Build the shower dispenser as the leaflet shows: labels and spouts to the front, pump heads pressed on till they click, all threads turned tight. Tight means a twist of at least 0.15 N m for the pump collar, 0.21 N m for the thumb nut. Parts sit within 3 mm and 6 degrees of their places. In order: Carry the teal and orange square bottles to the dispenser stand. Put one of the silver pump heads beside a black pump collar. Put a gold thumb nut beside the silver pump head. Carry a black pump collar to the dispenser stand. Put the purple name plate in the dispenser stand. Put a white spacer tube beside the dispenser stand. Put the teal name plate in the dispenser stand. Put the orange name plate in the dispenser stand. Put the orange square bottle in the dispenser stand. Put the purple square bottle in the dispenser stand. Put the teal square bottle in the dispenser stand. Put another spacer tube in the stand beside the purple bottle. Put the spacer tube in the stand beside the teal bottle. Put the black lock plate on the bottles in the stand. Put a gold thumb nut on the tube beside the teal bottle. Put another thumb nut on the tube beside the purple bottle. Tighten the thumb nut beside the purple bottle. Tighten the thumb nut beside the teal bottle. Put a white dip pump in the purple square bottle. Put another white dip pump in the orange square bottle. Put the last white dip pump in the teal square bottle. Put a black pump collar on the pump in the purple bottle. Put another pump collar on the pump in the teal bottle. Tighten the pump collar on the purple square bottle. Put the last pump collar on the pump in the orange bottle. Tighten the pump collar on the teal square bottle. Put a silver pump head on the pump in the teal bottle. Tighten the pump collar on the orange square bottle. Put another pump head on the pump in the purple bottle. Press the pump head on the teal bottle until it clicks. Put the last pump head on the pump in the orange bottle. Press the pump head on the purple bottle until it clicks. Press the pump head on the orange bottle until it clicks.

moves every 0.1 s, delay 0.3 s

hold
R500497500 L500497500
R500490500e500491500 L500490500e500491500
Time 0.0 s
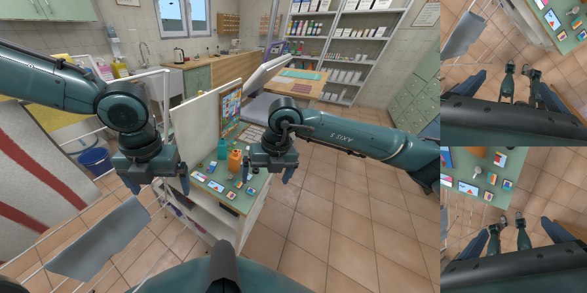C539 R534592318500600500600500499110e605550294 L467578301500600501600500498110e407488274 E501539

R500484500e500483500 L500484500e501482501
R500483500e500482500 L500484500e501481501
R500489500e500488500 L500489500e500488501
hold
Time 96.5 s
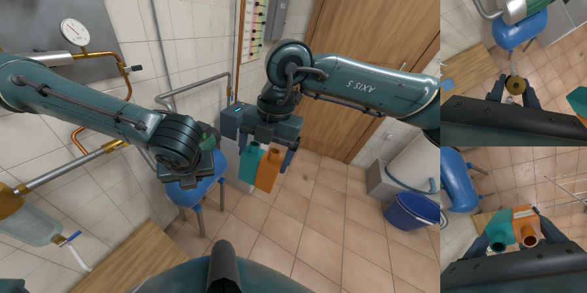C539 R527568315500600500584500445095e599529297 L483582313493591542598499519033e415510298 E501539

B507497495
B508497494
B509497494
B510497493
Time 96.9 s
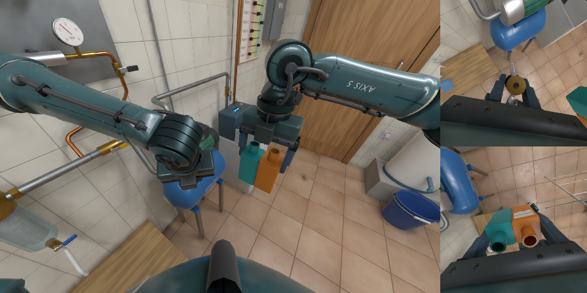C539 R527568315500600500584500445095e599529297 L483582313493591542598499519033e415510298 E501539

B510497493
B510497493
B510497494
B509497494
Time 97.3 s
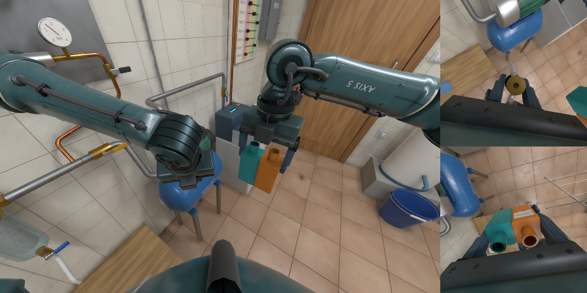C539 R527568315500600500584500445095e599529297 L483582313493591542598499519033e415510298 E501539

B509497493
B509497493
B508497494
B507497496
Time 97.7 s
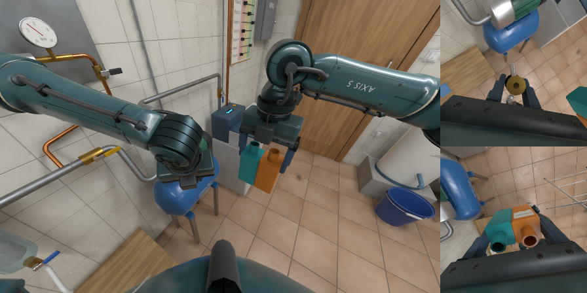C539 R527568314500600500584500445095e599529297 L483582313493591542598500519033e415510297 E501539

B506498496
B505498497
B504499497
hold
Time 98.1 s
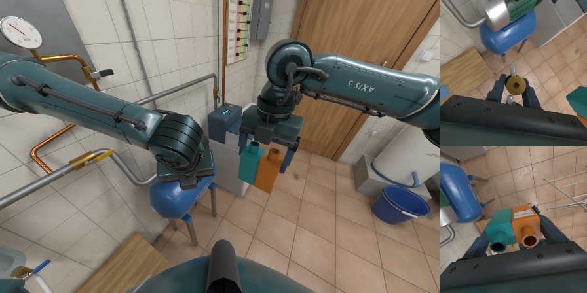C539 R527568315500600500584500445095e599529297 L483582313492591541598500519033e415510298 E501539

B501500499
hold
B501499499
B503499498
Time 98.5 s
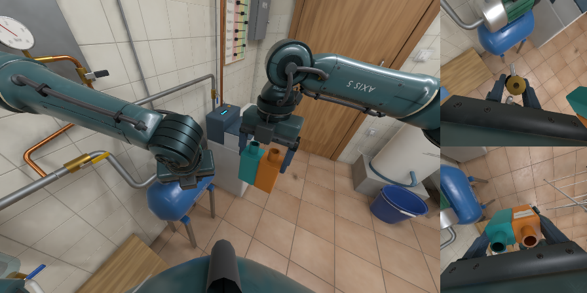C539 R527568314500600500584500445095e599529297 L483582313492591541598500519033e415510297 E501539

B504498497
B505498496
B507498496
B508498495
